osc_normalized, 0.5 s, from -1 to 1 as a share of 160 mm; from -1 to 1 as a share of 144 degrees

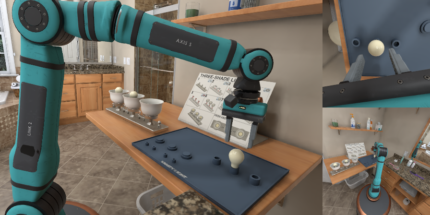R 676 -171 918, 0 0 -100, -64 77 0, 55. Base. Camera 299 -630 1156, 26 93 -26, 96 -26 5

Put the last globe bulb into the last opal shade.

[0.003, 0.000, -0.265, 0.000, 0.000, 0.000, -0.01, 0.000, 0.000, 0.000]
